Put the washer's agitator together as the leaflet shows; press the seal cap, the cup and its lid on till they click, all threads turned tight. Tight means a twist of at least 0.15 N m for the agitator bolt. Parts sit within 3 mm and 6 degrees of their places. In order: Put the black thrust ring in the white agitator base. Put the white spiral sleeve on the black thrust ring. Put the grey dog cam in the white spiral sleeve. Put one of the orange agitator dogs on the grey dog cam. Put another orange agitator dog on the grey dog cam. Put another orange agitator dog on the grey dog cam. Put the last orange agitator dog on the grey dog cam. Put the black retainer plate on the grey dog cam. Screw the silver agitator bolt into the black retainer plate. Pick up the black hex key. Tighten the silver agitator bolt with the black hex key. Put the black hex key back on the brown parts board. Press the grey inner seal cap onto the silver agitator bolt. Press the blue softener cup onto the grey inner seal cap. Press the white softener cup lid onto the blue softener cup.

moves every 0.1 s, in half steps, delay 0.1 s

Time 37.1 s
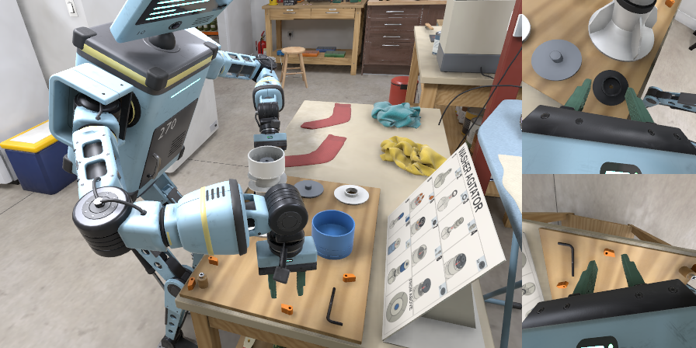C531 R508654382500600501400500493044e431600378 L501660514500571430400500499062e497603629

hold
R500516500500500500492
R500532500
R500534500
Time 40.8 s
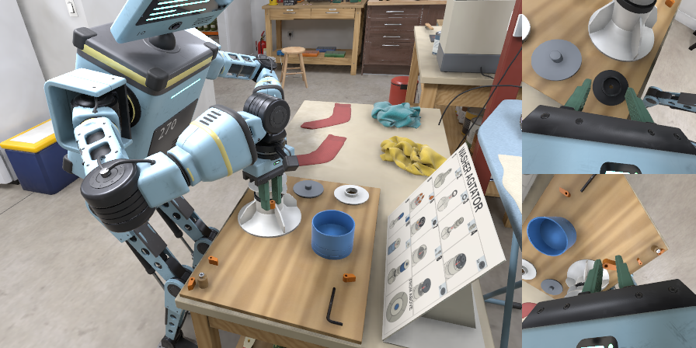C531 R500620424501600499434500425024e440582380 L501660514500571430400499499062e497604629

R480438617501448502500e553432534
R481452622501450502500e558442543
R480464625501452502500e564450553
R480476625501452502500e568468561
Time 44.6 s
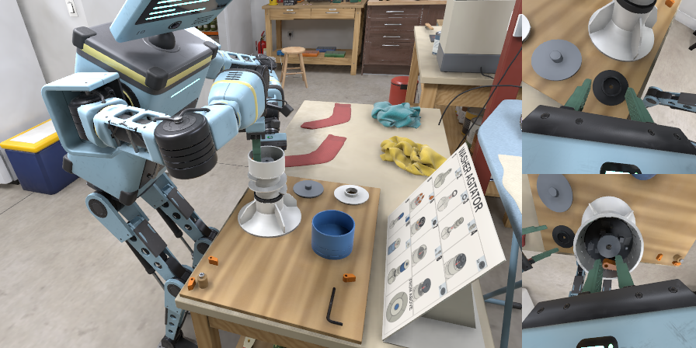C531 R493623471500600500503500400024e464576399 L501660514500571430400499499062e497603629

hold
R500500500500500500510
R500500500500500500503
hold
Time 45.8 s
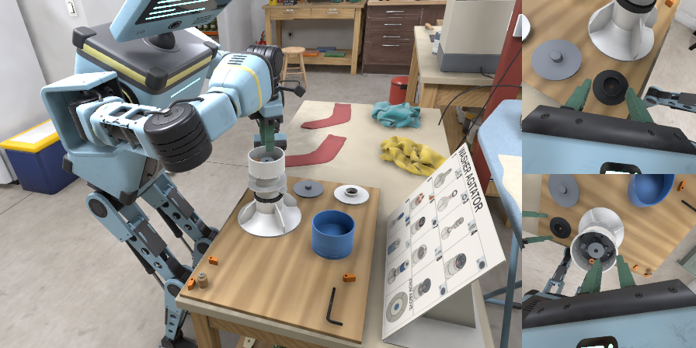C531 R504609457500600500545500411027e460571396 L501660514500571430400500499062e497603629

R575528402500432500500
R573542406500432500500
R573558409500430500500
R570574412500430500500
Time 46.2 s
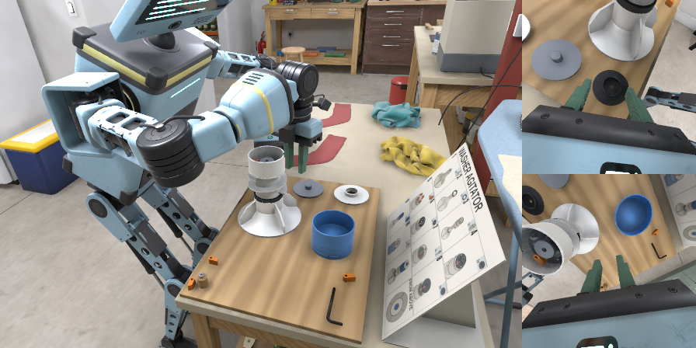C531 R521618436499600500583501445027e458577393 L501660514501571430400500499062e497603629

R565586418500430500500
R562592424499430498500
R559596426499432498500
R557598430500432497500
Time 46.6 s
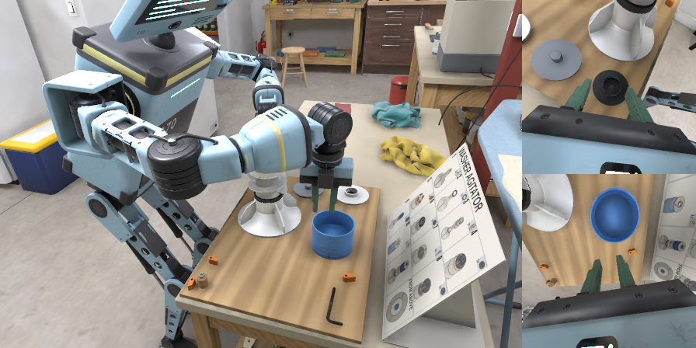C531 R534638418499600500600501494027e461585396 L501660514501571430400500499062e497603629

R553600436500434497500
R545594445499438498500
R530578468499452498500
R514558489499468498500
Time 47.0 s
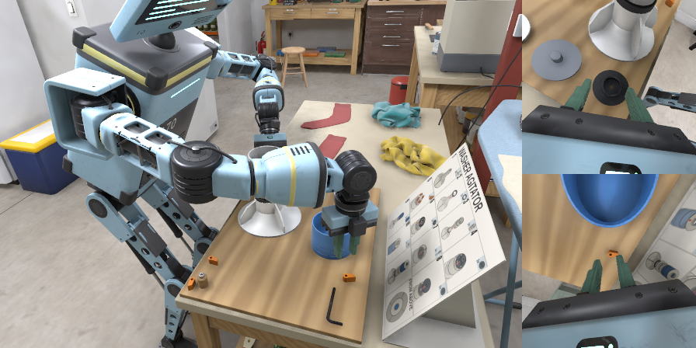C531 R544657406499600500593501538027e467593405 L501660514500571430400499499062e497603628

R505534496499482498500
R503514500499492498500
hold
hold
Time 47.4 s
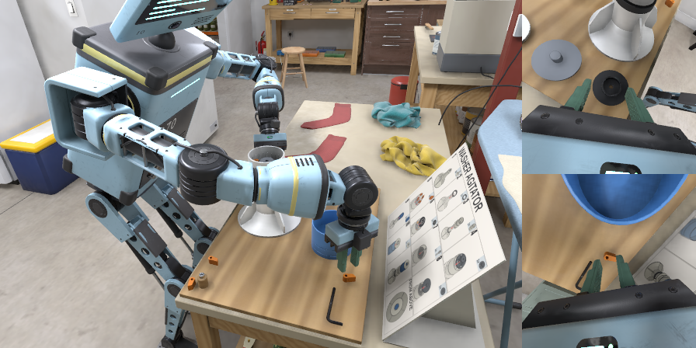C531 R544662406500600500589500546027e468595407 L501660514500571430400500499062e497603628

hold
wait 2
R500518500500502500509
R500534500
R498536501502502499500
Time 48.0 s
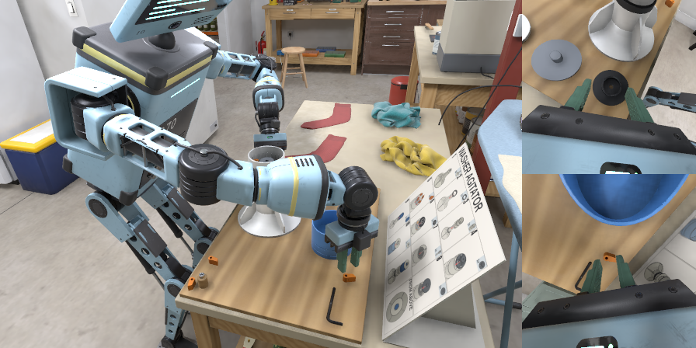C531 R544664406500600500590500545027e468597408 L501660514500571430400500499062e497603629

R501524502502502499500
R500514500
hold
hold
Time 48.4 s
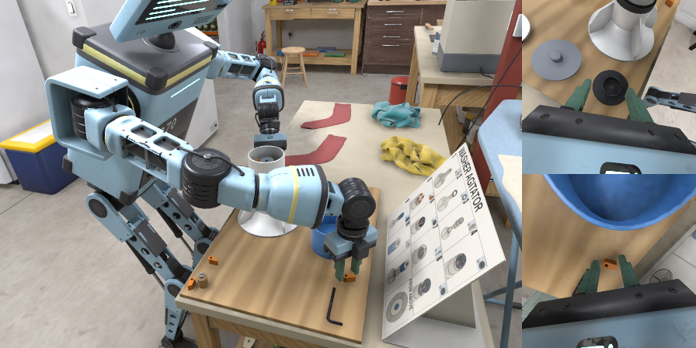C531 R544669406500600500590500544036e468599409 L501660514500571430400499499062e497603629

hold
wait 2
R500500500500500500487
hold
hold
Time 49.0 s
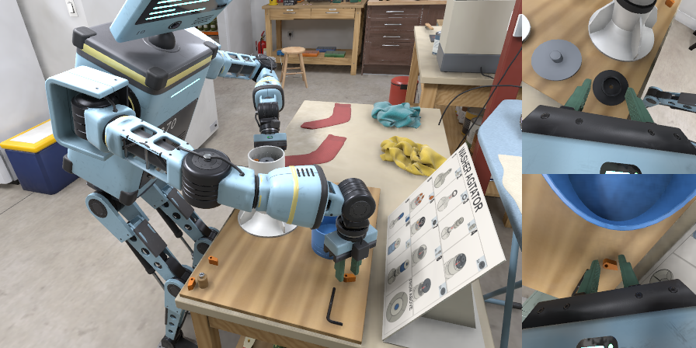C531 R544669406500600500590500544024e468599409 L501660514500571430400500499062e497603629

hold
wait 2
R495468509500494500495
R488434523500486500500
R475416541500476500500
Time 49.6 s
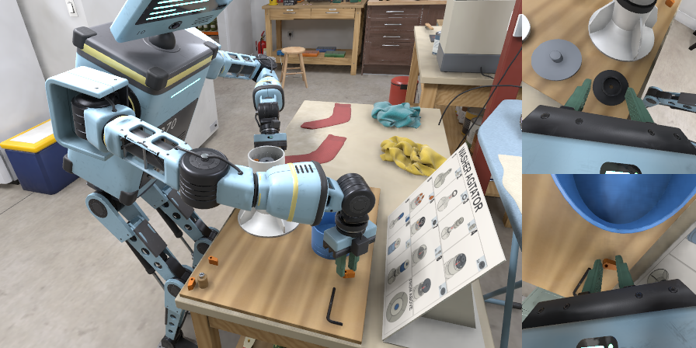C531 R543662409501600500588499548024e466596405 L501660514500571430400499499062e497603629

R463414559500468500500
R456408569501464502500
R452404578500460503500e485452476
R450404585500458503500e494450487
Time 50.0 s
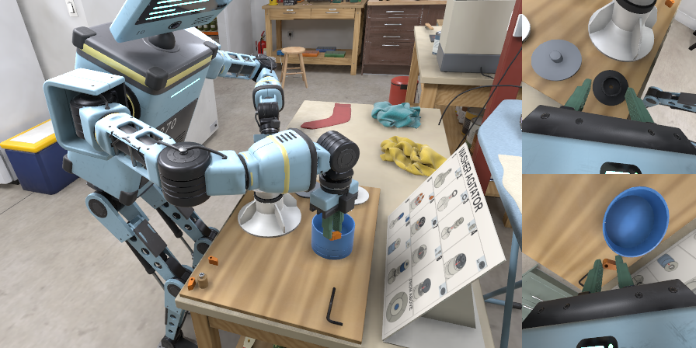C531 R534642423501600500571499570024e461586397 L501660514500571430400499499062e497603629

R447408587500458503500
R447412590501458502500
R445416594501456502500
R442424597501456502500
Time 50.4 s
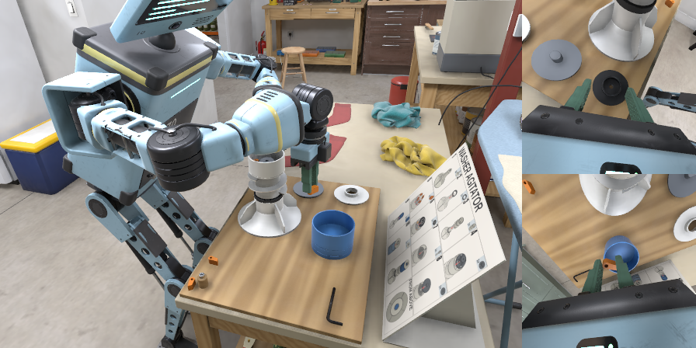C531 R522622443501600500545500589024e461577396 L501660514500571430400499499062e497604629

R442432599500458503500
R443442598500460503500e523460531
R447454593501460502500e519446533
R459482570501466502500e513470523
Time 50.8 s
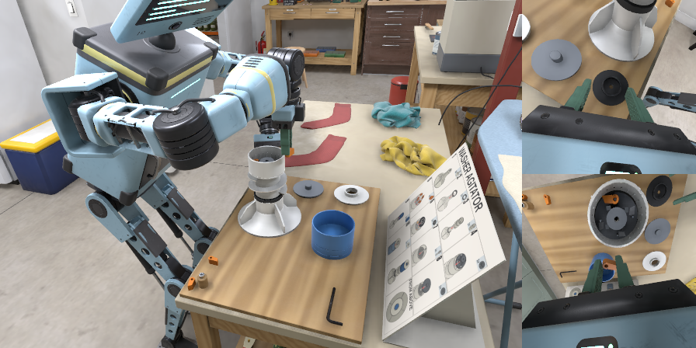C531 R509609464501600500515500599024e465568402 L501660514500571430400499499062e497604629

R476514540501472502500e510502512
R491526518501482502500e505514503
R497516505501492502500
hold
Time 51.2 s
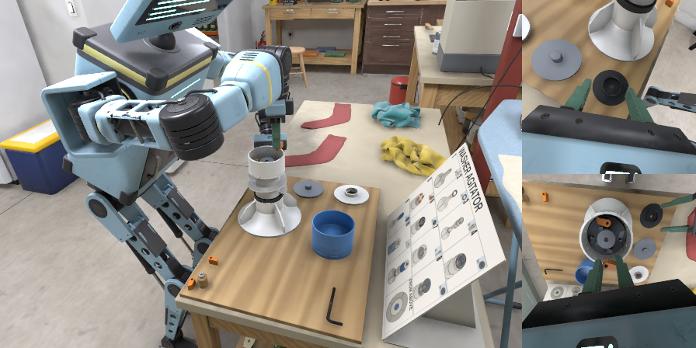C531 R506612469500600500501500600024e467569404 L501660514500571430400500499062e497604629

hold
R501500502
hold
hold
R496504495500496500500
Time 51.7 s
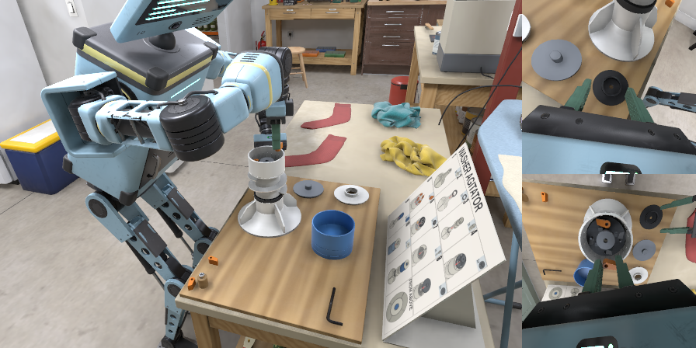C531 R506612470500600500501500600024e467569404 L501660514500571430400499499062e497604629

R492508494499494498500
R495510494499496498500
R497514497500498500500
R499522498
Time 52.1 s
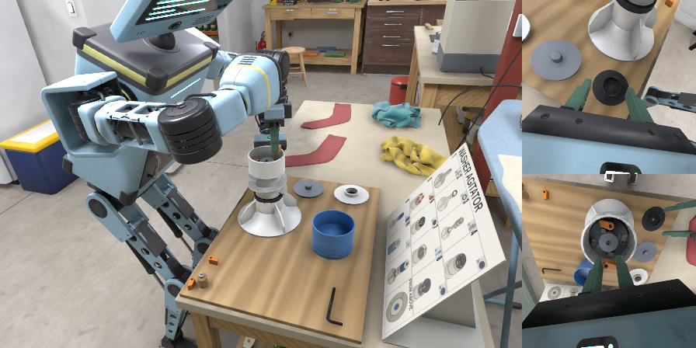C531 R505615468500600500498500600024e466570403 L501660514500571430400500499062e497604629

R500528500
R500520500
R500508500
hold
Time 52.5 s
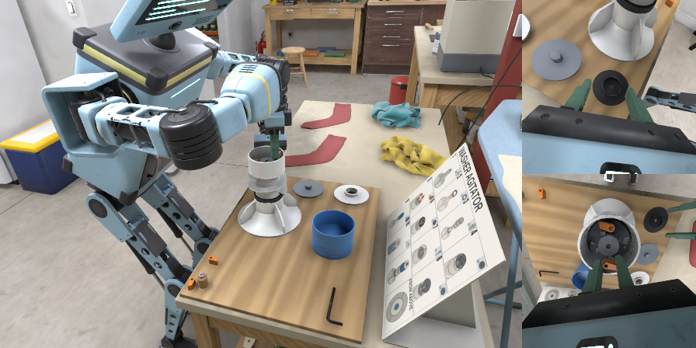C531 R505619468500600500498500600024e466573402 L501660514500571430400499499062e497604629

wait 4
R502502499
R504506499
R504508499
R503508500
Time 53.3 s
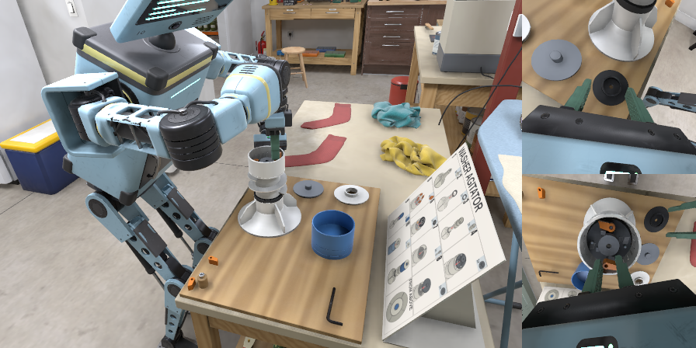C531 R505620468500600500498500600024e466573402 L501660514500571430400500499062e497604629

R500510500
R500510500
R500510500
R500510500
